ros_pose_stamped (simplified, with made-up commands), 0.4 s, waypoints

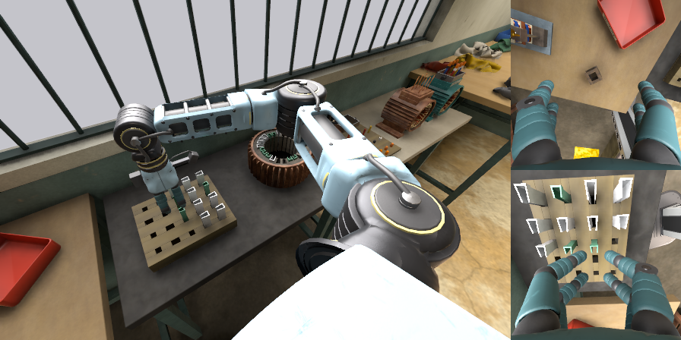R 472 -160 143, -1 0 -100, -95 31 1, 23, tips 19 -20 131, 19 20 132, -19 19 131, -19 -19 131. L 511 296 287, 0 0 -100, 0 -100 0, 112, tips 19 66 131, 19 -66 131, -19 -66 131, -19 66 131. Base. Head -49 46. Camera 107 -59 587, 45 -52 -72, -75 -66 0
right_pose: {position: {x: 0.4715, y: -0.1598, z: 0.1434}, orientation: {x: 0.586, y: -0.810, z: -0.001, w: 0.003}}
right_gripper: {position: 0.0234}
right_thumb: {thumb_x: 0.0187, thumb_y: -0.0198, thumb_z: 0.1311}
right_index: {index_x: 0.0186, index_y: 0.0198, index_z: 0.1317}
right_middle: {middle_x: -0.0186, middle_y: 0.0193, middle_z: 0.1306}
right_ring: {ring_x: -0.0186, ring_y: -0.0193, ring_z: 0.1314}
left_pose: {position: {x: 0.5106, y: 0.2957, z: 0.2868}, orientation: {x: 1.000, y: 0.000, z: -0.001, w: 0.000}}
left_gripper: {position: 0.1117}
left_thumb: {thumb_x: 0.0186, thumb_y: 0.0661, thumb_z: 0.1310}
left_index: {index_x: 0.0186, index_y: -0.0661, index_z: 0.1310}
left_middle: {middle_x: -0.0186, middle_y: -0.0661, middle_z: 0.1310}
left_ring: {ring_x: -0.0186, ring_y: 0.0661, ring_z: 0.1310}
base: {forward: 0.0000, left: 0.0000, turn_left: 0.000}
head: {pan: -0.853, tilt: 0.808}

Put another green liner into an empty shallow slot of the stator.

right_pose: {position: {x: 0.4739, y: -0.1534, z: 0.0974}, orientation: {x: 0.600, y: -0.800, z: -0.001, w: 0.000}}
right_gripper: {position: 0.0235}
right_thumb: {thumb_x: 0.0187, thumb_y: -0.0199, thumb_z: 0.1307}
right_index: {index_x: 0.0186, index_y: 0.0194, index_z: 0.1316}
right_middle: {middle_x: -0.0186, middle_y: 0.0188, middle_z: 0.1306}
right_ring: {ring_x: -0.0186, ring_y: -0.0192, ring_z: 0.1315}
left_pose: {position: {x: 0.5109, y: 0.2953, z: 0.2867}, orientation: {x: 1.000, y: 0.000, z: -0.001, w: 0.000}}
base: {forward: 0.0001, left: 0.0000, turn_left: 0.001}
head: {pan: -0.851, tilt: 0.807}
